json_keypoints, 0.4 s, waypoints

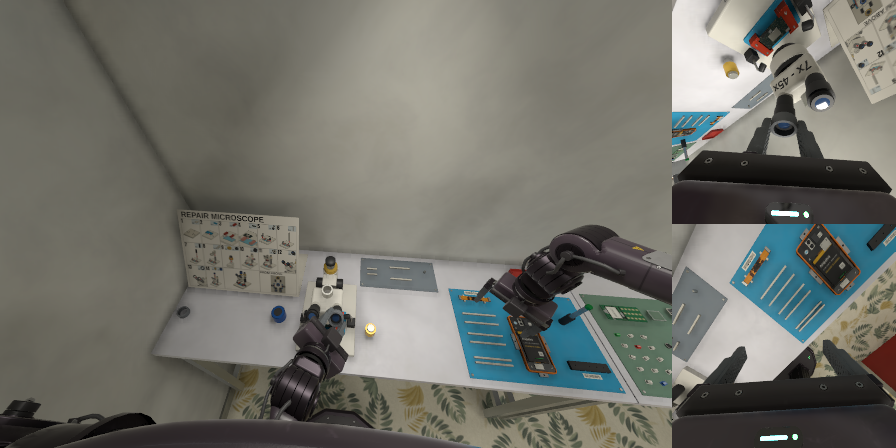R 413 -397 218, 1 -1 -100, -70 -71 0, 110. L 353 27 240, 81 -24 -53, 52 71 47, 36. Base. Head 5 48. Camera 123 4 838, 67 6 -74, 9 -100 0
{"right": {"points": [411.4, -395.2, 337.8, 458.2, -350.5, 217.7, 367.4, -443.3, 217.9]}, "left": {"points": [255.6, 56.1, 303.7, 367.5, 47.4, 252.9, 338.4, 7.5, 226.5]}, "base": [0.0, 0.0, 0.000], "head": [0.088, 0.831]}

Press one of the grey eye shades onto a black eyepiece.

{"right": {"points": [415.6, -395.0, 336.7, 461.9, -350.3, 216.4, 371.1, -443.1, 217.0]}, "left": {"points": [260.8, 56.8, 300.0, 362.4, 36.7, 238.5, 351.9, 22.6, 229.0]}}
